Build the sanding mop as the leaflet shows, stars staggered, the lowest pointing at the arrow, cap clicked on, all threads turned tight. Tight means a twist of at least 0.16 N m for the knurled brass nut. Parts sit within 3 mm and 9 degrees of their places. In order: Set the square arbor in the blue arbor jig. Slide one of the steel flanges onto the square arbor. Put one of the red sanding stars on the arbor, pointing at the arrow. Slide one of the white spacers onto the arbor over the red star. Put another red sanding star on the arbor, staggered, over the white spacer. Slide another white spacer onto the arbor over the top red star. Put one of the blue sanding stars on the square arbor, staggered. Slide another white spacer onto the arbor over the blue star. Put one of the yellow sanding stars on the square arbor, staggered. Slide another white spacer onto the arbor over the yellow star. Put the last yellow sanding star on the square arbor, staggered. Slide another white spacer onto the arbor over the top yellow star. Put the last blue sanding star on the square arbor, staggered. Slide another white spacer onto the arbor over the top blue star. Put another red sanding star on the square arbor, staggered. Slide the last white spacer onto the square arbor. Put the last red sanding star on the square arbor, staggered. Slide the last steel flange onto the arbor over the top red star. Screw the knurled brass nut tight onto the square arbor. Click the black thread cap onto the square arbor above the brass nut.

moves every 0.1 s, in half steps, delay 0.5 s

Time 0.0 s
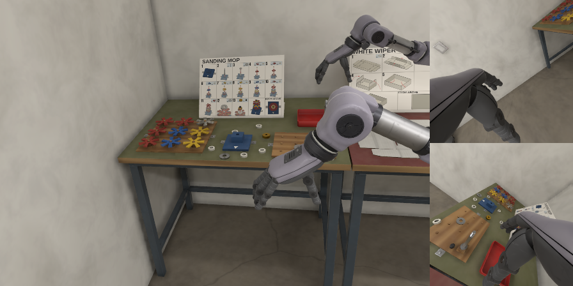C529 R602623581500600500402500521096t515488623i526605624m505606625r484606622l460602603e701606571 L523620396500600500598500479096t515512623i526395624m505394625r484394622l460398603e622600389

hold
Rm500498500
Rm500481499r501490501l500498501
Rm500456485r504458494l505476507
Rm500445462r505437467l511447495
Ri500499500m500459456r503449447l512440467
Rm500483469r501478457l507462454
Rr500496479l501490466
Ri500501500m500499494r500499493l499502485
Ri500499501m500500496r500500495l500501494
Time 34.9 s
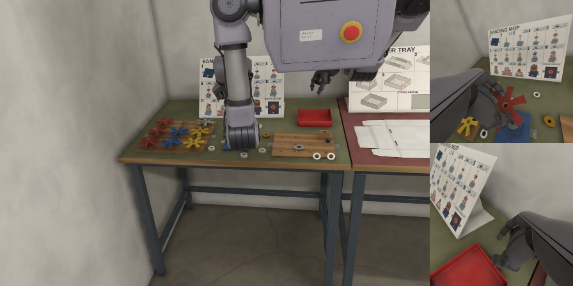C529 R599651630465593488477504597018t514524624i523570625m505543574r489540566l473538559e609597534 L502633575531594513546497411018t514478624i522433625m505456563r488458556l472460551e506618472

L500522500
L498516499
L499514498
L500510500
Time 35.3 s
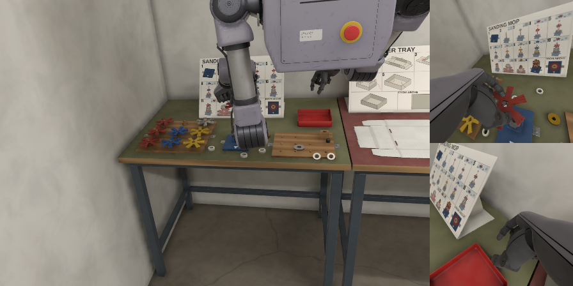C529 R599651630465593488477504597018t514524624i523570625m505543574r489540566l473538559e609597534 L502638575526596511547497412018t515477624i522433625m505455562r488457555l472460550e510618472

hold
hold
hold
L500538500501500498500
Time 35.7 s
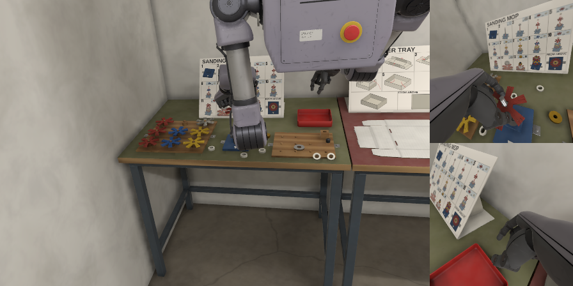C529 R599651630465593488477504597018t514524624i523570625m505543574r489540566l473538559e609597534 L502643575526596511547497412018t515477624i522433625m505455562r488457555l472460550e509617470

L500578500503500495500
L498600499502500493500
L498592499502500493500
L498566499503500495500
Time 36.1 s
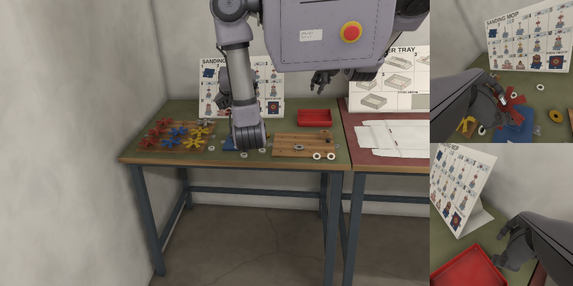C529 R599651630465593488477504597018t514524624i523570625m505543574r489540566l473538559e609597534 L502645575526596511547497412019t515477624i522433625m505455562r488457555l472460550e509617470

L499536498
hold
L500504500
hold
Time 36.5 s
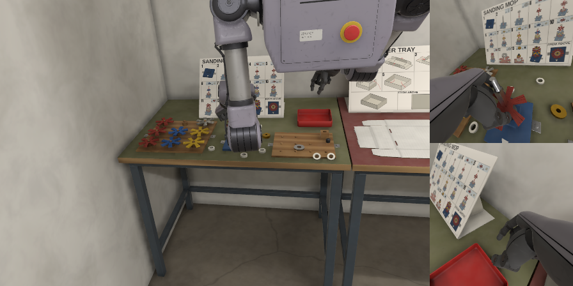C529 R599651630465593488477504597018t514524624i523570625m505543574r489540566l473538559e609597534 L501660575530595512546496411018t515477624i522433625m505455562r488457555l472459550e506617467

hold
hold
Rt500496501i500505502 Lt502483496i499515495
Rt500485502i501516503
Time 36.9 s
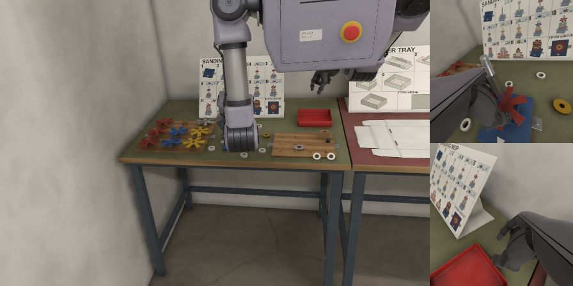C529 R599651631465593488477504597018t514524624i523570625m505543574r489540566l473538559e609597534 L501666575531594513546497411019t515478624i522433625m505455562r488457555l472459550e503617466

Rt500474500i502527500
Rt501472498i503527497
Rt501478497i502519497
hold
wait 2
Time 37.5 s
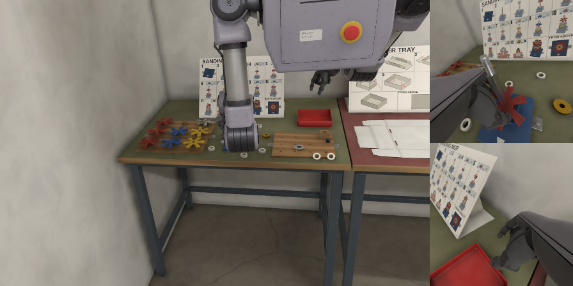C529 R599651630465593488477504597033t514514626i524581628m505543574r489540566l473538559e609597534 L501666575531594513546497411018t515478624i522434625m505455562r488457555l472459550e503617466

R504492486500506500500t500501500i500498500 Lt501487498i499511497
R510482470499514502500t500505502i500495501 L500500500t501496499i500504499
R515474447497524505500t499508501i499493500 Lt501500500i500499500
R519468438497530505500t499510501i499493499 Lt501500500
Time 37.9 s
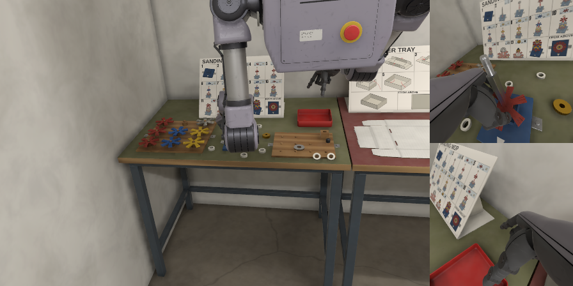C529 R599651630465593488477504597070t515488623i526604625m505543574r489540566l473538559e609597534 L501666575531594513546497411018t515478624i522434625m505455562r488457555l472459550e503617466

R516470443499526504500t500510500i500494499 Lt500501500i500499500
R512478457499520504500t500510496i499494497 L500498500
R506486479t501511491i500492493 L498488501t500503500i500497500
R502496493t500511487i499491489 L491478497t500507500i501492500m500501503r500501503l500501502
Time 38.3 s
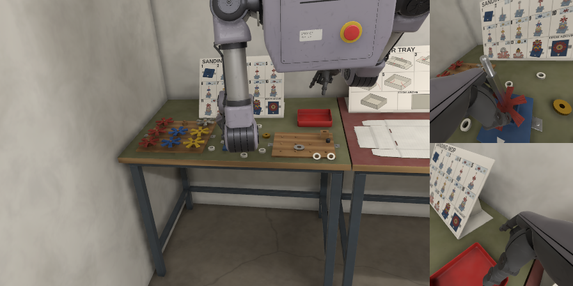C529 R600648627463593490483504599064t515491624i525597627m505543574r489540566l473538559e608600530 L501666576531594513546497411020t514479624i522433625m505455562r488457555l472459550e503617466

R500500500t500510488i499491487 L470472490t500512500i501486500m500502507r500503506l501502505
Rt500510492i499491491 L449474482t500512500i501486500m500502507r500503507l501502506
Rt500504496i499491495 L442478480i501489499m500501507r500502506l500502506
Rt500503499i500497499 L453482483t500499500i500499500m500500505r500500505
